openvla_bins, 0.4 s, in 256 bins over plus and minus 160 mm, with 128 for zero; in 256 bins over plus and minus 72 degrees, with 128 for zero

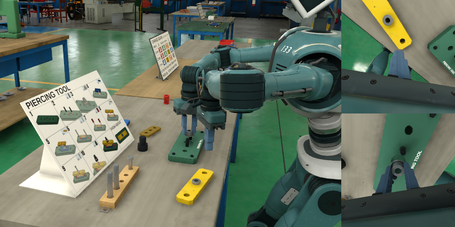R 67 62 1315, -2 94 34, 96 -8 28, 24. L 116 99 1090, -2 94 33, -28 -32 90, 0. Base. Camera 574, 3 -94 -34

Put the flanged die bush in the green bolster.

128 148 135 129 128 128 0 128 128 128 128 128 128 0 128 128 128
